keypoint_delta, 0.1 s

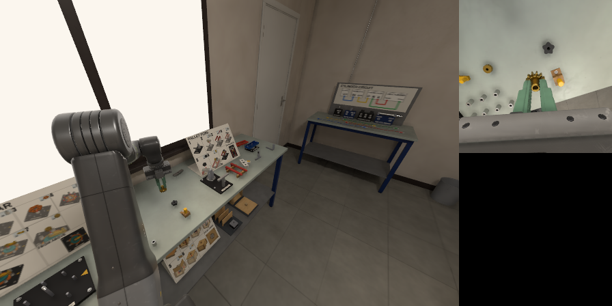R -334 530 607, 0 100 0, 84 0 54, 13. Base. Camera 713, 0 49 87, 100 0 0

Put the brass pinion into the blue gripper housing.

R500500500510499507489499493 B500499500
